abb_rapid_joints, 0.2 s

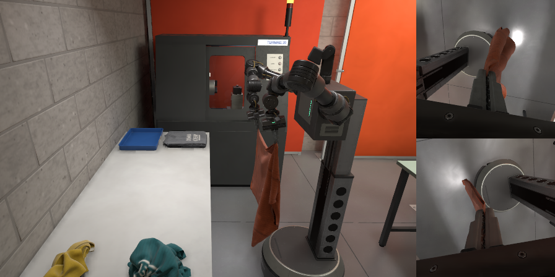R joints 109 38 -115 135 -69 16 94, 345 -247 276, -24 0 -97, -97 0 24, 2. L joints 130 34 -118 135 -66 35 87, 346 245 386, -23 6 -97, 96 -17 -24, 2. Torso joints 857. Base. Camera 702 1522 934, -1 -92 -39, -100 1 1
T_ROB_R: MoveAbsJ [109.4,37.5,-115.2,134.9,-68.8,15.6,94.4], vmax, fine, tool0;
T_ROB_R: g_MoveTo 2.3;
T_ROB_L: MoveAbsJ [130.5,34.1,-117.7,135.4,-66.5,34.5,86.8], vmax, fine, tool0;
T_ROB_L: g_MoveTo 2.4;
Set_torso [856.5];
Set_base [0.0,0.0,0.0];

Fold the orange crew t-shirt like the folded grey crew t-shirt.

T_ROB_R: g_MoveTo 4.0;
T_ROB_L: MoveAbsJ [130.5,34.0,-117.7,135.4,-66.5,34.7,86.9], vmax, fine, tool0;
T_ROB_L: g_MoveTo 0.4;
